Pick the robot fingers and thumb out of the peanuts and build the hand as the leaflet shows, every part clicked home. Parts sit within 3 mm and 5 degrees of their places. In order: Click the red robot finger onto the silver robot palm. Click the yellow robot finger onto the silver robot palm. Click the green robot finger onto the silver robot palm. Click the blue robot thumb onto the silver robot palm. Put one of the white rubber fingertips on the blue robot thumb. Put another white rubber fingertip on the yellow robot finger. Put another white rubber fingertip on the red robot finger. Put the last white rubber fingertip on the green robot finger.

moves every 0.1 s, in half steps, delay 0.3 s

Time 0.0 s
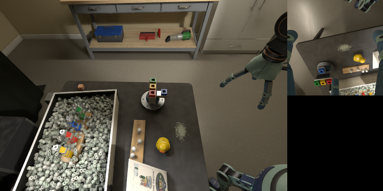C554 R590613332500600499427500431142t500418647i571541647m429541647e621517259

hold
B500499502
B499497506
B497495513
B496492520
B495489526
B494486532
B493483539
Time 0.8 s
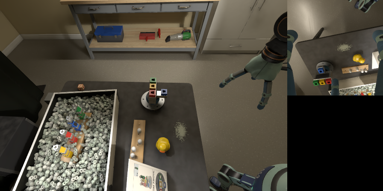C554 R590613332500600499429500430142t500418647i571541647m429541647e622517259

B492481545
B491478550
B491476555
B490474559
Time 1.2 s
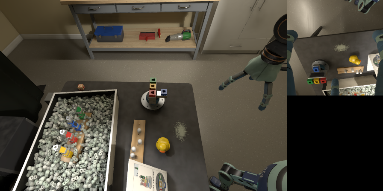C554 R589613330500600499436500423142t500418647i571541647m429541647e628517261

B489472564
B489471568
B488469571
B487467576
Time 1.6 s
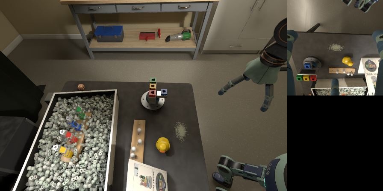C554 R587613328501600499449500414142t500418647i571541647m429541647e637517266

B487467578
B487465581
B487465581
B487464582
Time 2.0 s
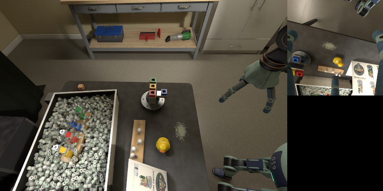C554 R585613324501600500469500405142t500418647i571541647m429541647e647517274

B487463585
B486463585
B486463585
B487464583
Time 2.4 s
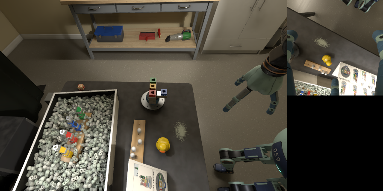C554 R584613319501600500494500400142t500418647i571541647m429541647e656517286

B487464583
B487465581
B487466577
B487468574
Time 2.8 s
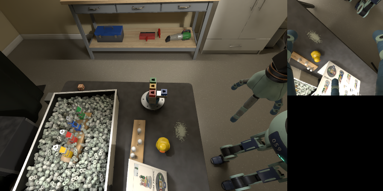C554 R584613314501600500519500402142t500418647i571541647m429541647e662517300

B488470571
B489470569
B489472563
B490474559
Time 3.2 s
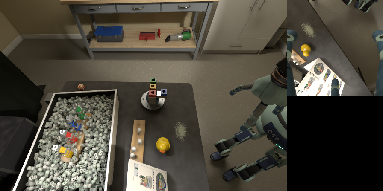C554 R585613309501600500542500409142t500418647i571541647m429541647e665517315

B491477555
B491479549
B492482543
B493484538
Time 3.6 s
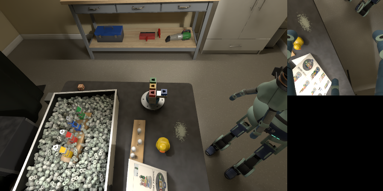C554 R587613306501600500559500419142t500418647i571541647m429541647e664517327

B494486532
B495489525
B497492519
B498495513
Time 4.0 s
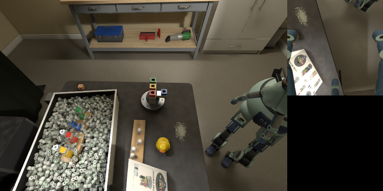C554 R589613304501600500570500428142t500418647i571541647m429541647e662517335

hold
B498499503
B495497506
B491494512
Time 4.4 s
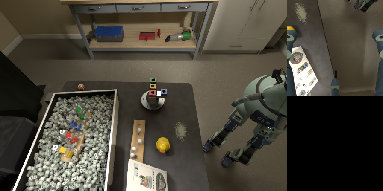C554 R590613303501600500574500433142t500418647i571541647m429541647e661517338

B487492518
B482489524
B478487529
B474484534
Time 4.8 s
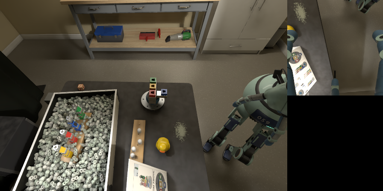C554 R591614303501600500575500434142t500418647i571541647m429541647e661517341

B470482539
B467479544
B463477550
B460475554
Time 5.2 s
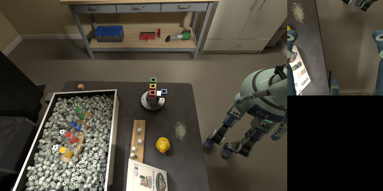C554 R597613308501600501581500441142t500418647i571541647m429541647e663517351

B458473558
B455470562
B451468566
B449467569
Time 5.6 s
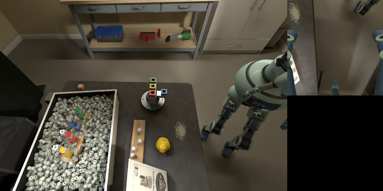C554 R606613317501600501589500453142t500418647i571541647m429541647e665517369

B447465572
B445463576
B444462577
B443461579
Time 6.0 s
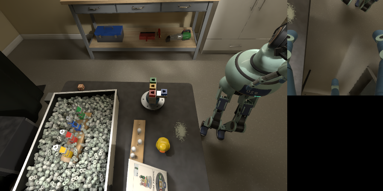C554 R615613330500600501596500472142t500418647i571541647m429541647e663517394

B441460582
B440460583
B439459583
B439459584
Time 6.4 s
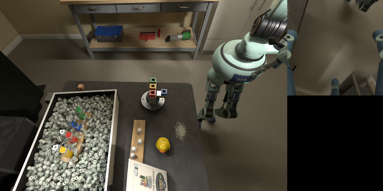C554 R623613351500600501600500499142t500418647i571541647m429541647e650517428

B439459584
B439458584
B439458584
B440460582
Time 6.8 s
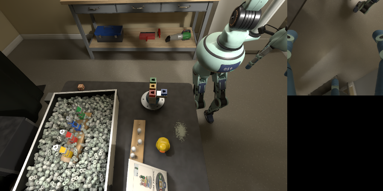C554 R625613370500600501598500521142t500418647i571541647m429541647e637517448

B441460582
B443461579
B444463577
B445464575
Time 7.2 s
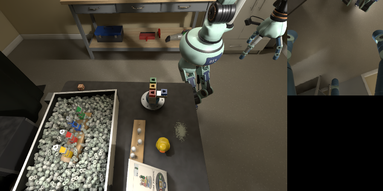C554 R622613393500600501588500548142t500418647i571541647m429541647e607517474

B447465573
B450467569
B452468566
B455471561
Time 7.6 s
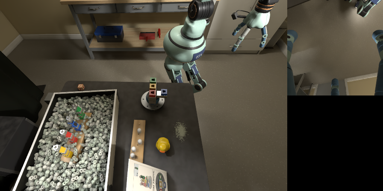C554 R615613409500600501576500565142t500418647i571541647m429541647e588517484

B457473558
B460475553
B463477550
B467479544
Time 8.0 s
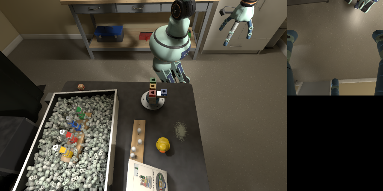C554 R606613423500600501561500579142t500418647i571541647m429541647e564517491

B471482538
B475485533
B479488529
B483490523
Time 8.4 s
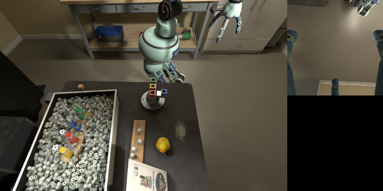C554 R597613432500600501549500587142t500418647i571541647m429541647e546517493

B487492517
B492495511
B496498506
hold
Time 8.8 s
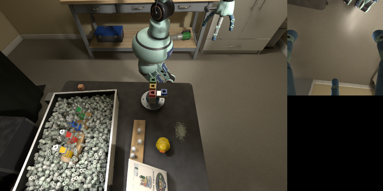C554 R591613437500600501541500591142t500418647i571541647m429541647e535517493

hold
hold
hold
hold
